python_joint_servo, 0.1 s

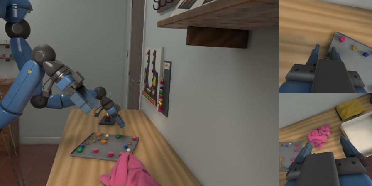R joints 3 10 138 2 -103 -1, 536 -230 316, 70 0 -71, 0 -100 0, 94. L joints 23 10 92 10 -67 -17, 592 399 73, 59 8 -81, 13 -99 0, 39. Torso joints 711. Camera 720 -1113 515, -2 99 -16, 100 3 5
right.servo_j([0.049, 0.174, 2.410, 0.037, -1.802, -0.026])
right.gripper.move(0.094)
left.servo_j([0.410, 0.169, 1.608, 0.175, -1.169, -0.294])
left.gripper.move(0.039)
torso.move(0.711)

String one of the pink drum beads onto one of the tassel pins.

right.servo_j([0.050, 0.173, 2.410, 0.038, -1.802, -0.026])
left.servo_j([0.308, 0.241, 1.508, 0.130, -1.141, -0.228])
